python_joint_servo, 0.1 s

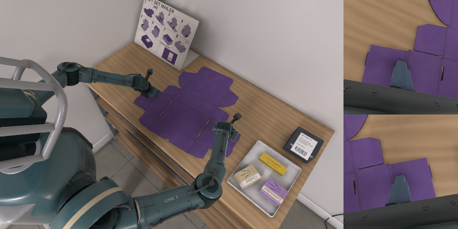R joints 66 29 -84 52 66 -46 22, 672 -248 858, 47 6 -88, 14 -99 1, 0. L joints 66 31 -90 74 46 -58 66, 612 192 858, 48 6 -88, 14 -99 1, 0. Torso joints 473. Base. Camera 126 -406 1811, 39 38 -84, 68 -74 -2
right.servo_j([1.150, 0.499, -1.467, 0.904, 1.147, -0.800, 0.377])
right.gripper.move(0.000)
left.servo_j([1.147, 0.538, -1.569, 1.294, 0.798, -1.005, 1.147])
left.gripper.move(0.000)
torso.move(0.473)
base.move(0.000, 0.000, 0.000)

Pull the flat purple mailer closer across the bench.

right.servo_j([1.123, 0.585, -1.488, 1.092, 1.051, -0.825, 0.541])
left.servo_j([1.126, 0.590, -1.576, 1.378, 0.777, -1.006, 1.162])
torso.move(0.472)
